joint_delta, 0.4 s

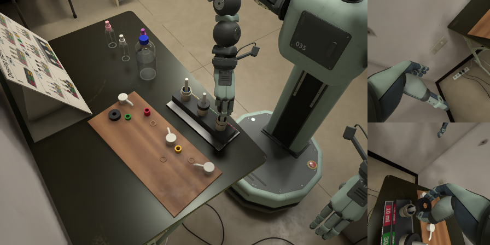R joints 137 39 52 135 36 7 -42, 402 -76 155, 1 1 -100, 71 71 1, 34, tips 13 15 105, 20 61 105, 6 62 105, -9 36 47. L joints 151 55 43 119 60 1 -32, 486 281 216, 0 0 -100, -100 0 0, 81, tips 13 10 103, 18 -89 104, 3 -89 105, -11 -90 102. Torso joints 630. Base. Camera 845 209 827, -39 -40 -83, -73 69 1

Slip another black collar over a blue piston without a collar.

R475496488506488534489485t501509499i499496499m500496499r500500500 B500500500
